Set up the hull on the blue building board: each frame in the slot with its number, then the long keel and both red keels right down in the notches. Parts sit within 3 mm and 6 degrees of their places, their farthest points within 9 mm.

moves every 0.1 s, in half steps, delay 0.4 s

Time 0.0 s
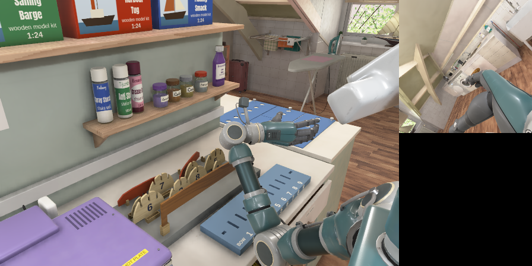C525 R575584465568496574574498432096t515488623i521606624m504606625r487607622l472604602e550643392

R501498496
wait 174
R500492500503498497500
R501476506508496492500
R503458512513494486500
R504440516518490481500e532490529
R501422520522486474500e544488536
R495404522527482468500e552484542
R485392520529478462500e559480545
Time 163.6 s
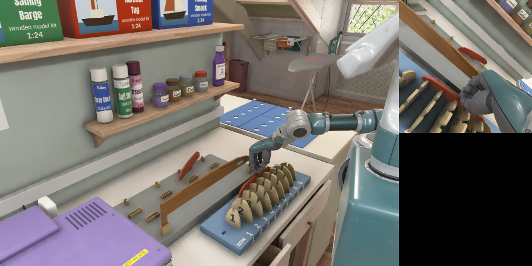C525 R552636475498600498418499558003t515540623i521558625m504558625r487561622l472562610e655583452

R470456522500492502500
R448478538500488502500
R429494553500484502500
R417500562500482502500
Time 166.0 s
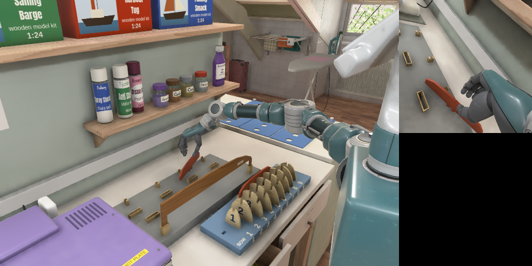C525 R490647524492600496401492513024t515528624i521566625m504566625r487567622l473569610e582587476

R505494495
hold
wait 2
R501512496t500502500i500497500m500497500r500496500l500497500
R503524495500498500500t500504500i500495500m500495500r500494500l500495500
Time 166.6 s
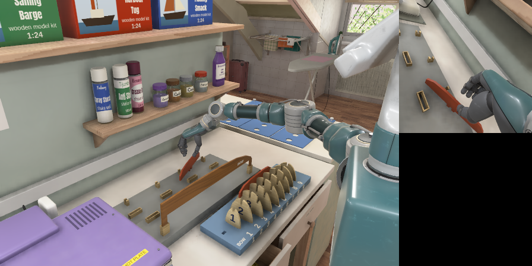C525 R490647524492600496401492513024t515528624i521566625m504566625r487567622l473569610e583587476

R503532495i500495500m500495500r500494500l500495500
R501530496t500504500i500495500m500495500r500494500l500494500
R501524496t500503500i500495500m500495500r500494500l500494500
R501512496t500503500i500494500m500495500r500494500l500494500
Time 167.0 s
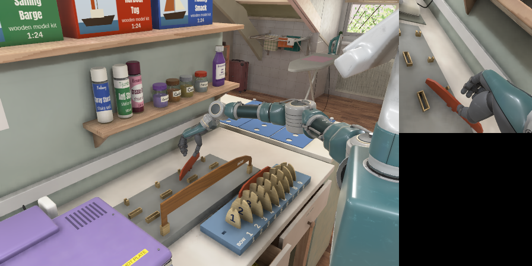C525 R490648524492600496401492512021t515529624i521565625m504564625r487565622l473568610e582589476

Rt500503500i500494500m500495500r500494499l500494499
R501498496t500504500i500494500m500495500r500495499l500494499
Rt500499500i500497500m500495500l500496500
Rt501507498i499495498m500499499r500496500l500496500
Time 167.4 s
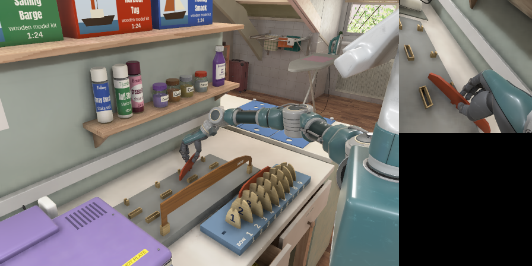C525 R490654524492600496401492512010t515533624i521558626m504558625r487557622l473560610e581591475

Rt502517494i499491496m500498498
Rt503524490i499489494m501497497
Rt502522491r501496498
Rt502522492i499486494m500495498r502495498l500498500
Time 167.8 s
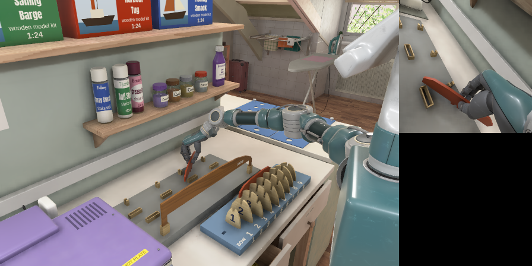C525 R490655524492600496401492512004t515534624i521553626m504552626r487551621l472553609e581591475

Rt501520492i499484494m500494498l500504500
Ri499488496
Ri498488495r500496498
Rl500505500
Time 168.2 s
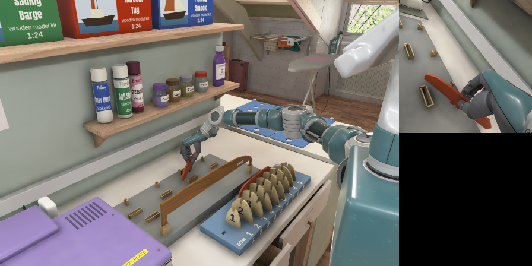C525 R490655524492600496401492512001t516538623i521554625m505553624r487550622l472551609e581591475

Rr500497499l500505500
Rm500496498
hold
hold
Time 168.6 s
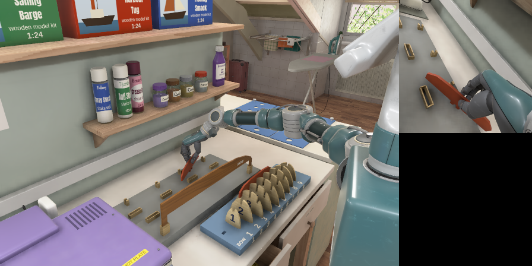C525 R490655524492600496401492512000t517538624i522555626m504552625r488549622l472555609e581591475

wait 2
R501486496
R501470496
R501442496
R503418495e507462504
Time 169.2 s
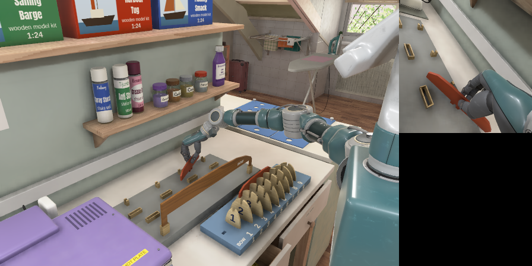C525 R490655524492600496401492512000t517538624i521555626m504552625r487548622l472560609e581591475

R501402496
R501400496
R502400493
R508402492
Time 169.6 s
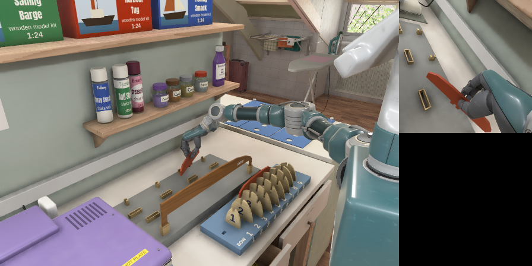C525 R490644524492600496401492512000t517538624i521555626m504552625r487548622l472560609e583586476

R527412475500504500500
R549430457500506502500e577470501
R570458441500508502500e601488499
R582482432500510502500e610506493
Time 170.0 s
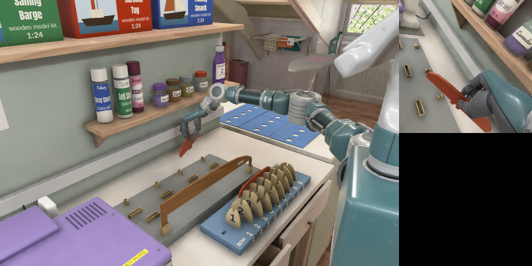C525 R491623523491600496401492512000t517538624i521555626m504552625r487548622l472560609e586578477

R585496427500512500500e611508482
R584498425500510500500
R584498423500510502500
R584498425499510502500
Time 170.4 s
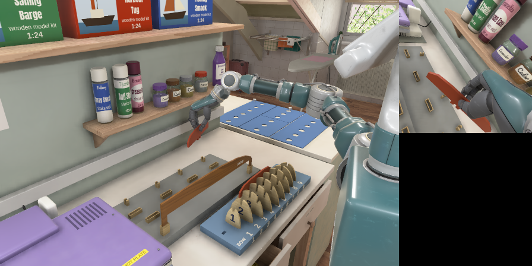C525 R504614513490599497402490518000t517538624i521555626m504552625r487548622l472560609e606575476

R586498424498510500500
R586498424500510500500
R584498425500510500500
R585500427498510500500
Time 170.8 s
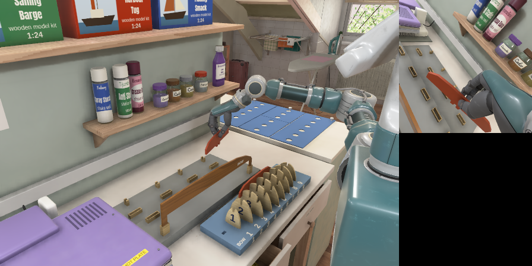C525 R521614498488599499404488526000t517538624i521555626m504552625r487548622l472560609e629579470

R585502427498510500500e583530429
R585506427500510500500e583534419
R579524430500510500500e577530412
R574544436500508500500e572524403
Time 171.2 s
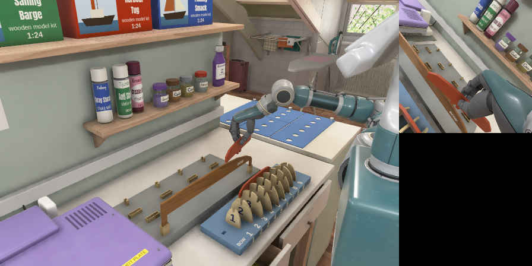C525 R539614482487599499407488534000t517538624i521555626m504552625r487548622l472560609e648583458

R559560448498506500500e561522408
R542564462498506500500
R521550478
R506530492
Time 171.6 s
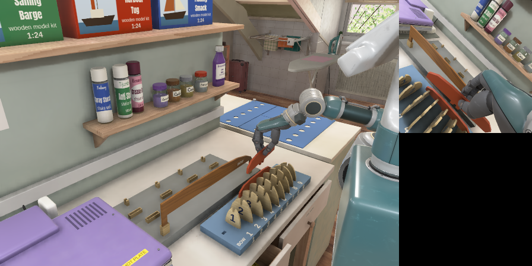C525 R557619468486599501410486540000t517538624i521555626m504552625r487548622l472560609e664590440

R498514499
hold
hold
R498498499
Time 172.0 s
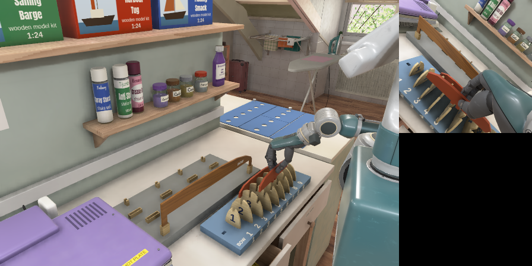C525 R563629463485599500411486543000t517538624i521555626m504552625r487548622l472560609e670591430

hold
hold
R496500499
R494500501
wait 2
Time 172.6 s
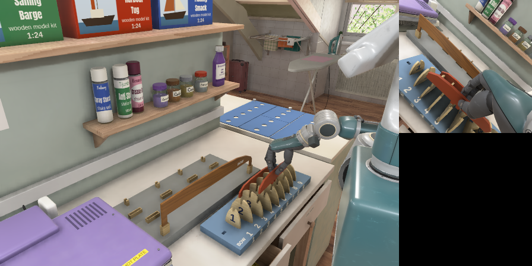C525 R563630463485599500411487543000t517538624i521555626m504552625r487548622l472560609e670591430

hold
R498506499504506499500
R496510499505512497500
R498512499
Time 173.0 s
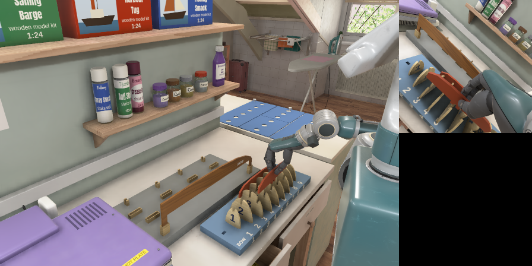C525 R562630464485599500411487543000t517538624i521555626m504552625r487548622l472560609e670591431

R498510499502504500500
R498510499
R498510499
R498510499
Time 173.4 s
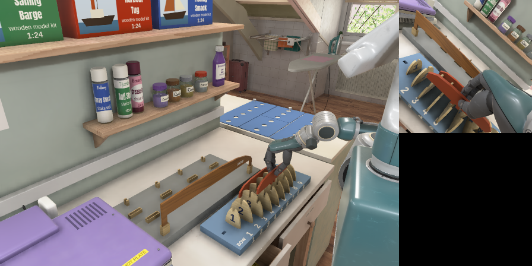C525 R562631464487599503413487547000t517538624i521555626m504552625r487548622l472560609e669591431

R500508498500498500500
R500510498e501506496
R500514500500498498500
R498512500
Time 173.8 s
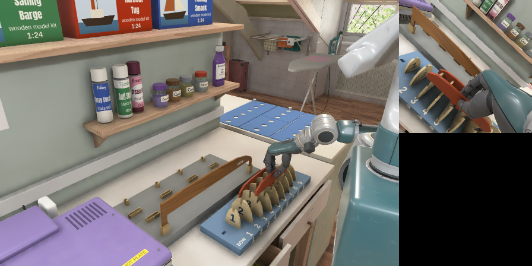C525 R562633464486599504413486548000t517538623i521555626m504552625r487548622l472560609e670591431

hold
hold
hold
R498510499
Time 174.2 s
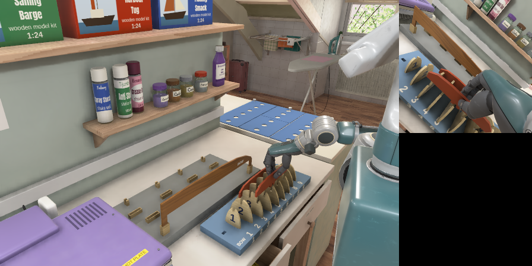C525 R562634464486599504412486546000t517538623i522555626m504552625r487549622l472560609e670591431

R498514499501500498500
R498516499
R500518498
R498516499
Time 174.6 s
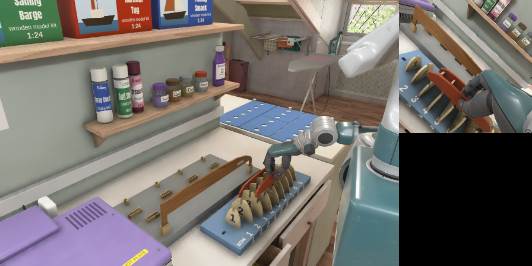C525 R562635464486599504412486546000t517539623i521555626m504552625r487549622l472560609e669592431

R498514499
R498514499
R500516498
R500516498
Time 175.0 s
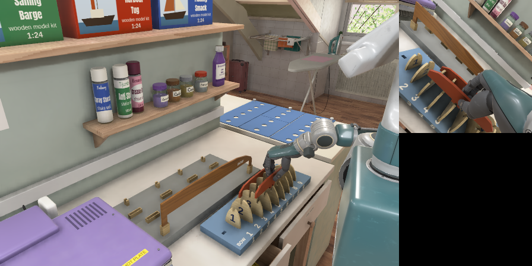C525 R562637464487599505412486546000t517539623i521555626m504552625r487548622l472560609e669591431

R500514498
hold
R498508500
R498508500
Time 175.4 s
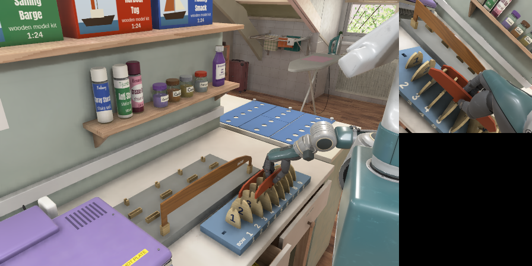C525 R562639464487599505412486546000t517539623i521555626m504552625r487548622l472560609e669592431

hold
Rt500515494i499490496m500497498r500498499
R498504499t500505499i500497499m500499500r500499500
R498502499t500499500i500501500m500501500r500501500
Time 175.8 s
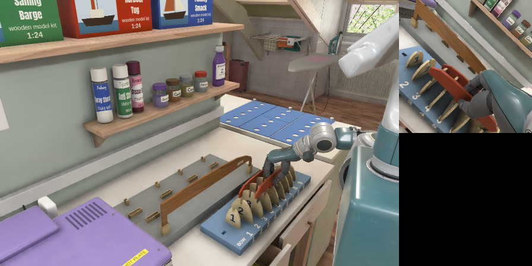C525 R562640464487599505412486546000t517539623i521555626m504552625r487548622l472560609e669591431

R498498499t500499500i500501500m500501500r500501500l500502500
R498492499t500499500i500502500m500502500r500502500l500503500e501506498
R498476499t500498500i500502500m500503500r500503500l500503500
R498460499t500497500i500503500m500503500r500503500l500503500
R500454498t500498499l501500500
R497456497t499499500i500502500m500503500r500503500l500499500
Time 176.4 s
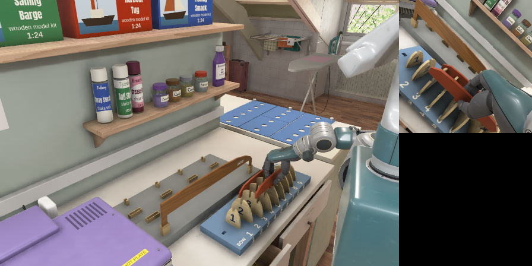C525 R562639464488599504412487546004t518536624i522558626m504554625r487550622l472561609e669592431

R497474497m500503500r500508500l501499500
R498490499t498500501i500500499m500503500
hold
hold
